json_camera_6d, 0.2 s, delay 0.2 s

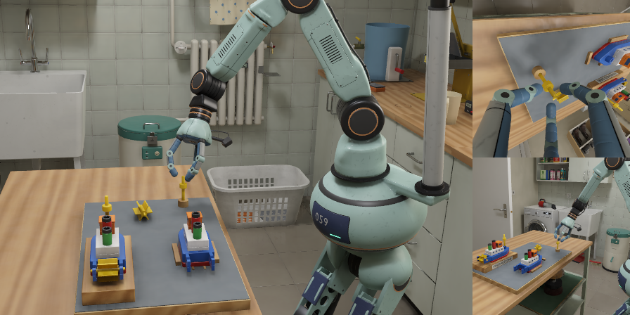R -136 44 1646, -24 95 -20, -33 -27 -91, 33, tips 0 -25 147, 21 12 147, -22 12 147. Base. Camera 676, 3 -95 -31
{"arm": {"position": [-0.136, 0.044, 1.646], "rotation": [0.915, 0.148, -0.376, -0.328, -0.270, -0.905], "gripper": 0.033, "thumb": [0.000, -0.025, 0.147], "index": [0.021, 0.012, 0.147], "middle": [-0.022, 0.012, 0.147]}, "base": [0.000, 0.000, 0.000]}

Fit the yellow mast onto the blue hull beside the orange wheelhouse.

{"arm": {"position": [-0.140, 0.070, 1.647], "rotation": [0.914, 0.150, -0.377, -0.329, -0.270, -0.905], "gripper": 0.021, "thumb": [0.000, -0.019, 0.147], "index": [0.016, 0.009, 0.147], "middle": [-0.017, 0.009, 0.147]}, "base": [0.000, 0.000, 0.000]}
